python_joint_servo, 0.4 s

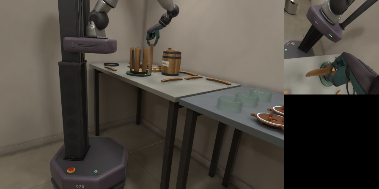R joints 13 33 32 100 7 82 -157, 385 125 1041, 1 16 -99, -99 17 2, 8, tips 16 30 124, 15 62 125, 7 45 63, -10 43 56, -22 42 51. Torso joints 747. Base. Camera 331 -1135 1073, 1 96 -29, 100 1 6
arm.servo_j([0.227, 0.578, 0.556, 1.737, 0.128, 1.435, -2.741])
arm.gripper.move(0.008)
arm.move_thumb(0.016, 0.030, 0.124)
arm.move_index(0.015, 0.062, 0.125)
arm.move_middle(0.007, 0.045, 0.063)
arm.move_ring(-0.010, 0.043, 0.056)
arm.move_little(-0.022, 0.042, 0.051)
torso.move(0.747)
base.move(0.000, 0.000, 0.000)

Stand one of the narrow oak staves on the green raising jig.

arm.servo_j([0.124, 0.579, 0.669, 1.817, 0.129, 1.408, -2.902])
arm.gripper.move(0.000)
arm.move_thumb(0.018, 0.050, 0.117)
arm.move_index(0.019, 0.041, 0.117)
arm.move_ring(-0.010, 0.044, 0.056)
arm.move_little(-0.021, 0.041, 0.051)
